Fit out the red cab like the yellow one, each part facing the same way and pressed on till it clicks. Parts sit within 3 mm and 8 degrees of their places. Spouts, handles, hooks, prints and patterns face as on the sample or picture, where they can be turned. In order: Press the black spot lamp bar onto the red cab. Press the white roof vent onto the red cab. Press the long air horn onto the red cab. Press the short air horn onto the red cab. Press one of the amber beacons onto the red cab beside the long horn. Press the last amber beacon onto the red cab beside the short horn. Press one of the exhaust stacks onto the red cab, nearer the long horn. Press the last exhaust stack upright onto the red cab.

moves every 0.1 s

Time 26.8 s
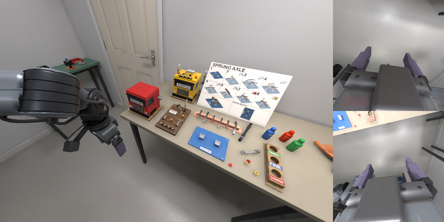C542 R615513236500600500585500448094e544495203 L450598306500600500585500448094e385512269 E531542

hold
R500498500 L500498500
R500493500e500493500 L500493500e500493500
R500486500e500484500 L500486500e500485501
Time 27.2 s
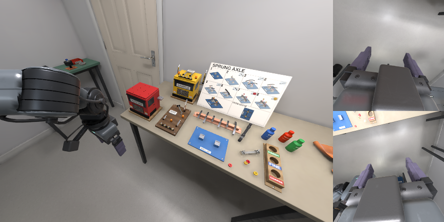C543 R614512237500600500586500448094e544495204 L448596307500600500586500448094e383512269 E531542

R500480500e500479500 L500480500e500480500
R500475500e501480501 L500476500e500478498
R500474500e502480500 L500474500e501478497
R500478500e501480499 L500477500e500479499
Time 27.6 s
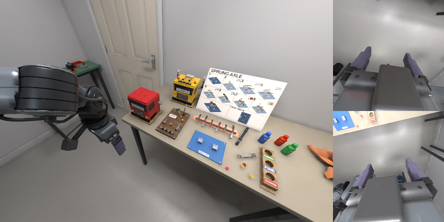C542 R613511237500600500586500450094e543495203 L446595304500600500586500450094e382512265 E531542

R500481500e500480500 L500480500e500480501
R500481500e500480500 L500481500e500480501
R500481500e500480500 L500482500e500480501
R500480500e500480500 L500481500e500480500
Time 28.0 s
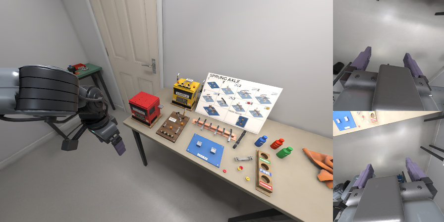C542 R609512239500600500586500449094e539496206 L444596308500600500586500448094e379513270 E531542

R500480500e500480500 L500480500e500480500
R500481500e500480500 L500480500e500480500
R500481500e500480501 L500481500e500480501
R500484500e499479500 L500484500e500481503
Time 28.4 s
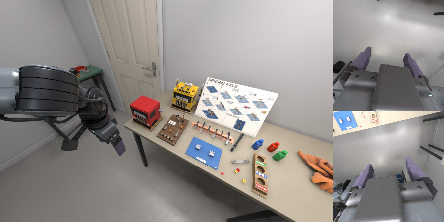C543 R613509235500600500585500448094e543494203 L448594307500600500585500448094e383510269 E531542

R500490500e498483498 L500490500e500486503
R500496500
hold
hold
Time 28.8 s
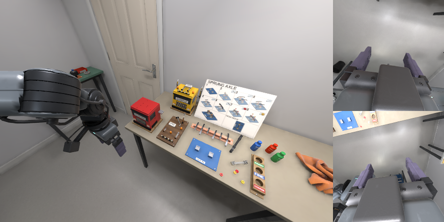C542 R614516237500600500585500448094e543497204 L449601308500600500585500448094e384515271 E531542

hold
hold
B500500499
B502499491
B506498479
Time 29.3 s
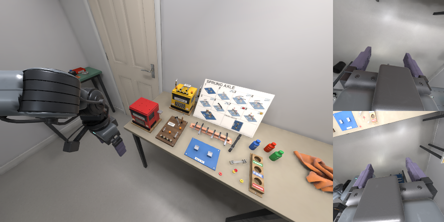C543 R614516236500600500585500447094e543497204 L450601308500600500585500447094e384515271 E531542

B510497466
B513495454
B516494444
B518493437
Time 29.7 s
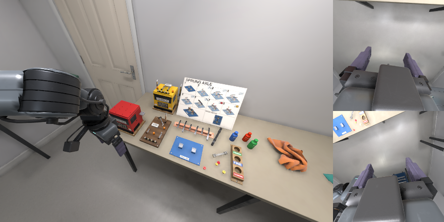C543 R616514234500600500585500447094e544495203 L452598307500600500585500447094e384512267 E531542

B520493431
B521492427
B520492427
B520492428
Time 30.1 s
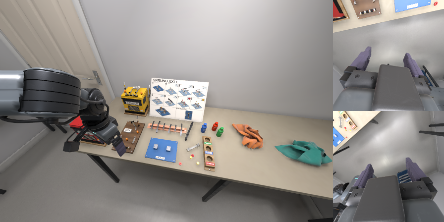C542 R615513231500600500584500446094e543495201 L452598307500600500584500446094e383512267 E531542

B519492432
B517493438
L500500500 B515494447
B512496457
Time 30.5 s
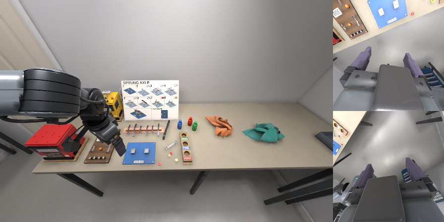C542 R615510234500600500585500447094e543492203 L451595307500600500585500447094e383509269 E531542

B509497468
B506498480
hold
hold
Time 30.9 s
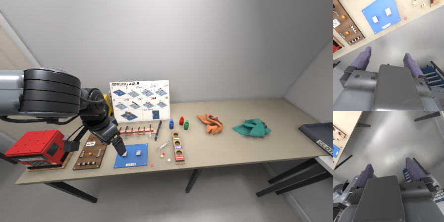C542 R615514235500600500585500448094e544495202 L450598306500600500585500448094e385512268 E531542

hold
hold
hold
E503500
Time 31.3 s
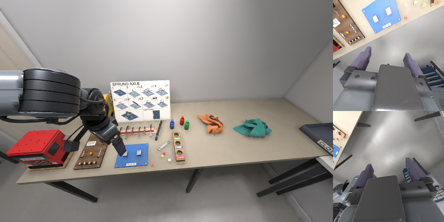C542 R615514235500600500585500448094e545495202 L450598306500600500585500448094e385512269 E531542

E519499
E548497
E582495
E611493
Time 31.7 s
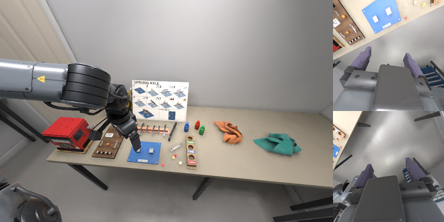C542 R612516218500600500575500434094e537497198 L461600316500600500575500434094e391514290 E544542

E628492
E631492
E620493
E596495
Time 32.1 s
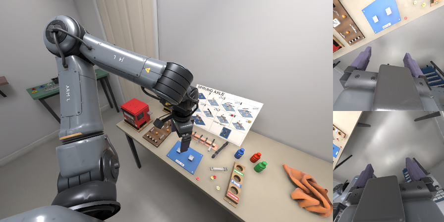C540 R591515159500600500530500404094e516497181 L514600322500600500530500404094e440514336 E576540

E561497
hold
hold
hold
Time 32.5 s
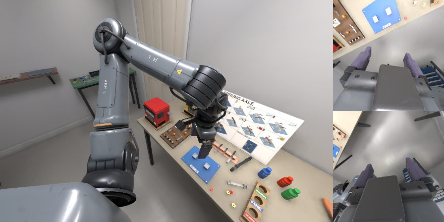C539 R572513142500600500508500400094e504495180 L531598318500600500508500400094e463512348 E585539

hold
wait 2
L497501505
L493503511500499500500
L487506520500497500500
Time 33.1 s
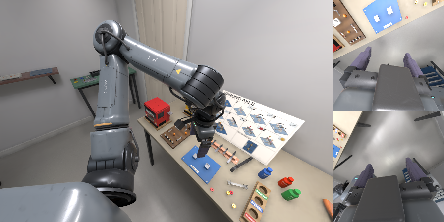C539 R571513142500600500508500400094e503495180 L530598320500600500509500400094e461513349 E585539

L481509529500495500500
L476512536500492500500e471518512
L474513540501490500500e466509501
L472513543501489500500e465506496
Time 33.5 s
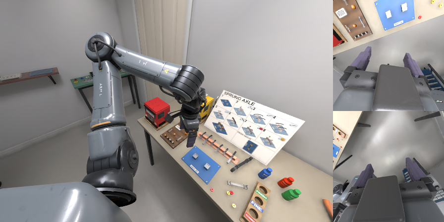C539 R571513142500600500508500400094e503495180 L521603335500600500520500402094e448520353 E585539

L472512544501488500500e467509496
L472512544501487500500e471509496
L472512543500487500500e474506494
L472512543500488500500
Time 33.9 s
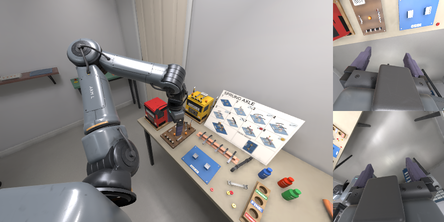C539 R571513142500600500508500400094e503494180 L509609354500600499538499407094e435524352 E585539

L472513543501488501500
L474512541501490501500
L476510537501492500500
L481507529501495500500
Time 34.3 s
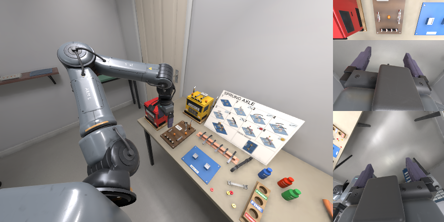C539 R571513142500600500508500400094e503494180 L497614371500600499551499414094e428525350 E585539

L487505520501497500500
L494503511
L497502505
L499501502
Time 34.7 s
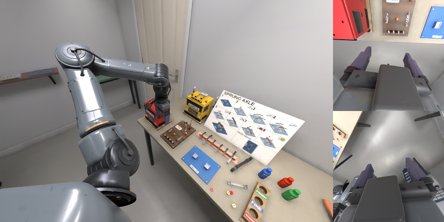C539 R571513142500600500508500400094e503494180 L494616377500600500553500415094e427526349 E585539

hold
hold
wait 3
L502505500500503500460
L504512499500508500460
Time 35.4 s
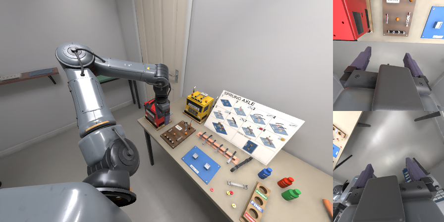C539 R571513142500600500508500400094e503494180 L494617378500600500552500414094e428526350 E585539

L506520498500517500460
L508525497500525500500
L508527497501531500460
L508527497501535500460
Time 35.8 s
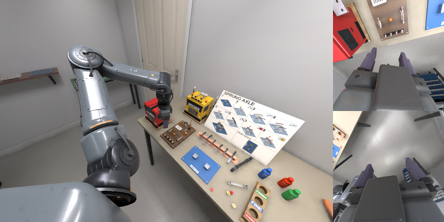C539 R571513142500600500508500400094e503495180 L497627376500600500518500402058e432529354 E585539

L508525497500536500468
L508524497500536500500
L508524498500536500500
L508526498500535500500
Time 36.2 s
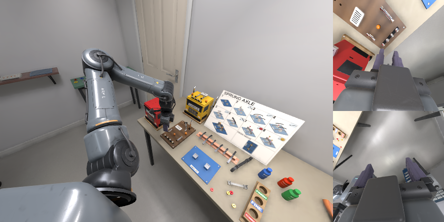C539 R571513142500600500508500400094e503495180 L500639375500600500464500407026e438531359 E585539

L508528497500534500500
L508529497500531500500
L506527498501522500500
L503522499501512500500
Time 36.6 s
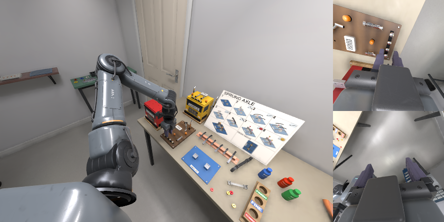C539 R571513142500600500508500400094e503495180 L504651374499600500427500432026e445537364 E585539

L501514499500505499500
L500507500
L500502500500500500500
hold
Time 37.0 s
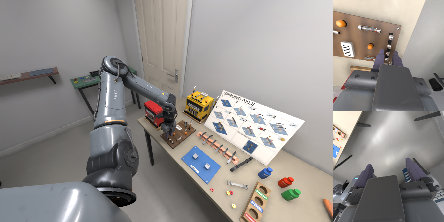C539 R571513142500600500508500400094e503495180 L504655374500600500424500435026e446539365 E585539

hold
L500500500
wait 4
L500506500
L500511500
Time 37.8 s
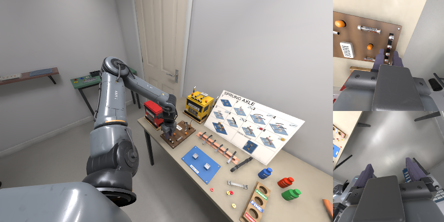C539 R571513142500600500508500400094e503495180 L504657374500600500424500435026e447540365 E585539

L501515499
L501516500
L500512500
L500506500
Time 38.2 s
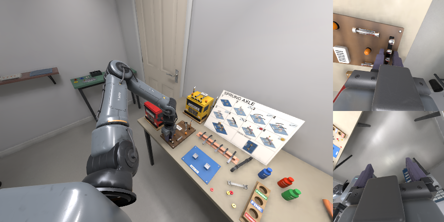C539 R571513142500600500508500400094e503495180 L504663374500600500424500435026e449543367 E585539

L500502500
L500501500
L500500500500500500474
hold
L500500500
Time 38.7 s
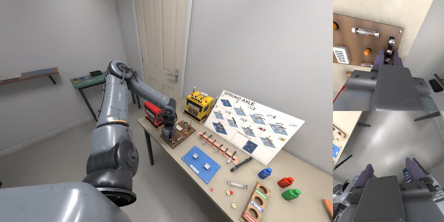C539 R571513142500600500508500400094e503494180 L504663374500600500424500435026e449544368 E585539

hold
hold
hold
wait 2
L500495500
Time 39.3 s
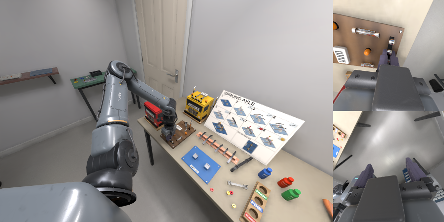C539 R571513142500600500508500400094e503494180 L504663374500600500424500435010e449544368 E585539

L499489500
L499481501
L500472501
L498461503
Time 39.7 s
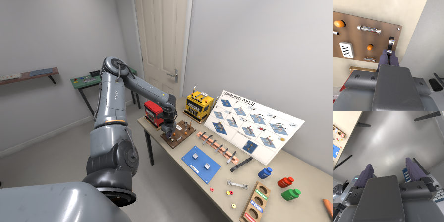C539 R571513142500600500508500400094e503494180 L504655374500600500424500435010e446539365 E585539

L496454506
L492451510
L489451514
L486454519
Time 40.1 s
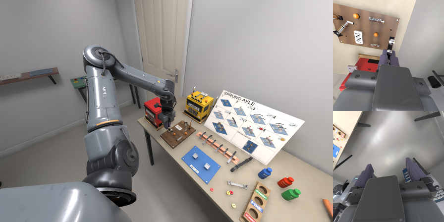C539 R571513142500600500508500400094e503494180 L501634378500600501424500435010e439527356 E585539

L483457524
L479462528e489488485
L476468532e490496491
L473475536
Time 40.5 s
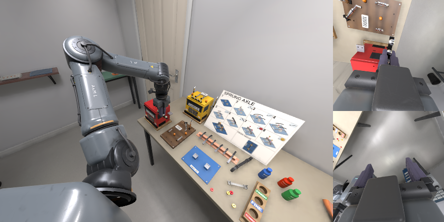C539 R571513142500600500508500400094e503495180 L492616390500600500424500435010e433521349 E585539

L471482539
L469489541
L470497541
L472506538
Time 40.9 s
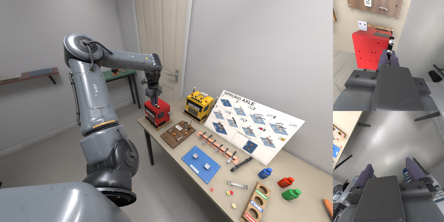C539 R571513142500600500508500400094e503495180 L479611408500600500424500435010e435520349 E585539

L476513532
L484518520
L493518509
L499513503
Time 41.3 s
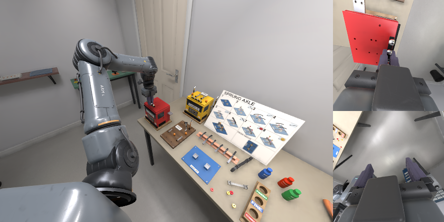C539 R571513142500600500508500400094e503495180 L471618418500600500424500435010e437524353 E585539

L500507501
hold
hold
hold
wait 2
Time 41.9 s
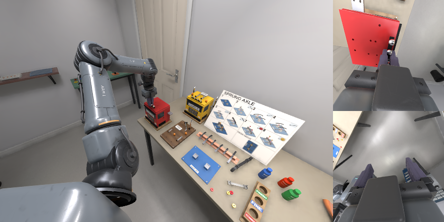C539 R571513142500600500508500400094e503495180 L471619418500600500424500435010e437525354 E585539

hold
L500502499
L500504499
L500504499
L501504500
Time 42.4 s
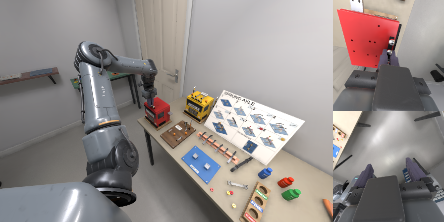C539 R571513142500600500508500400094e503495180 L471621418500600500424500435010e437526354 E585539

L501504500
L500504500
L500505499
L500506499
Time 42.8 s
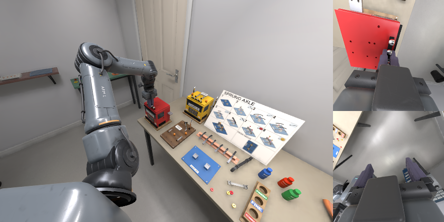C539 R571513142500600500508500400094e503494180 L472622418500600500424500435010e436526355 E585539

hold
hold
L500503499
L500501500500500500511
hold
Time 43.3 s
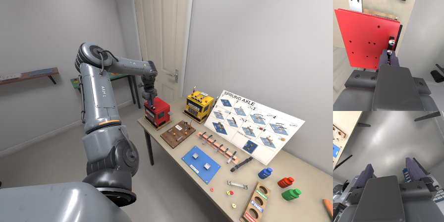C539 R571513142500600500508500400094e503495180 L472623418500600500424500435010e437527355 E585539

hold
hold
hold
hold
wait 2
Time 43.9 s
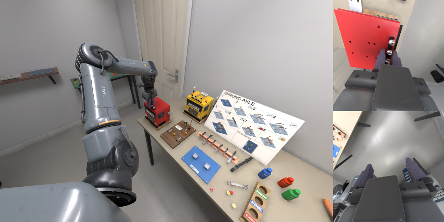C539 R571513142500600500508500400094e503495180 L472623418500600500424500435021e437527355 E585539

hold
hold
L500494500
L501487499
L508478497
